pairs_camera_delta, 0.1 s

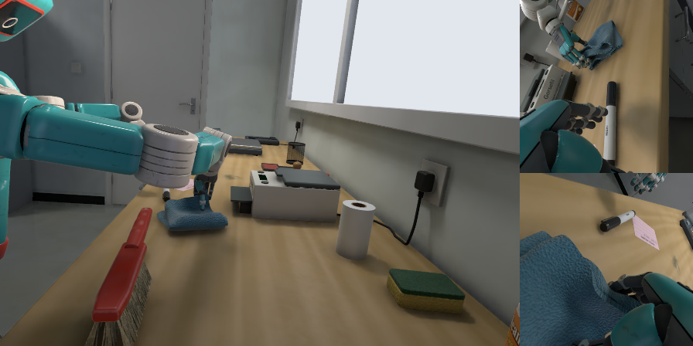R -139 73 756, -5 99 10, -36 -12 93, 45, tips 10 2 82, 14 56 83, 3 58 82, -8 60 81, -19 61 71. L -325 -11 916, -9 97 22, -82 -20 53, 63, tips 10 8 81, 14 -68 82, 3 -70 83, -9 -70 81, -18 -67 68. Camera 287, 9 -97 -22

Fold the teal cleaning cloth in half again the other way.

R: position x=+0 y=+0 z=+1 grip=-8 thumb thumb_x=+0 thumb_y=+4 thumb_z=+0 index index_x=+0 index_y=-5 index_z=+0 middle middle_x=+0 middle_y=-5 middle_z=+0 ring ring_x=+0 ring_y=-3 ring_z=+0 little little_x=+0 little_y=-5 little_z=+1 | L: thumb thumb_x=+0 thumb_y=-1 thumb_z=+0 index index_x=+0 index_y=-1 index_z=+0 middle middle_x=+0 middle_y=+0 middle_z=+0 ring ring_x=+0 ring_y=+0 ring_z=+0 little little_x=+0 little_y=+0 little_z=+0
